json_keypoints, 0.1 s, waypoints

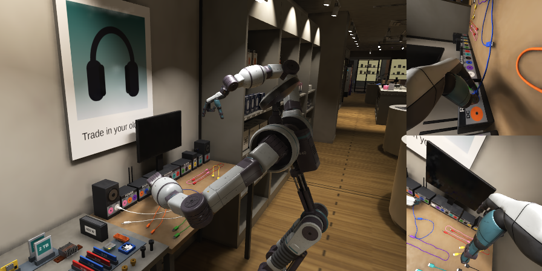R 584 -141 508, 0 0 -100, 100 0 0, 85, tips 21 -14 152, 22 129 153, 8 55 93. L 806 260 59, 76 -6 -65, -2 99 -12, 2, tips 18 -41 153, 25 -71 156, 9 -56 79. Base. Camera -321 1540 835, 49 -84 -24, -86 -50 1
{"right": {"points": [583.8, -140.9, 628.4, 531.1, -140.9, 508.4, 636.5, -141.0, 508.4], "thumb": [21.4, -13.9, 151.8], "index": [21.8, 129.4, 152.6], "middle": [8.4, 54.5, 93.2]}, "left": {"points": [714.7, 268.1, 136.3, 805.6, 271.4, 57.2, 806.0, 249.4, 59.8], "thumb": [17.8, -41.2, 153.5], "index": [24.8, -71.3, 155.6], "middle": [8.8, -56.2, 78.8]}, "base": [0.0, 0.0, 0.000]}

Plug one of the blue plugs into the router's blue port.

{"right": {"points": [583.4, -140.4, 628.6, 530.7, -140.4, 508.5, 636.4, -140.4, 508.6], "thumb": [21.2, -13.5, 151.9], "index": [21.7, 129.5, 152.6], "middle": [8.4, 54.5, 93.1]}, "left": {"points": [716.8, 269.7, 136.3, 807.6, 271.3, 57.2, 808.0, 251.5, 59.8], "thumb": [20.7, -54.2, 150.5], "index": [26.3, -60.2, 152.1], "middle": [8.8, -56.1, 78.8]}, "base": [0.1, 0.0, 0.000]}
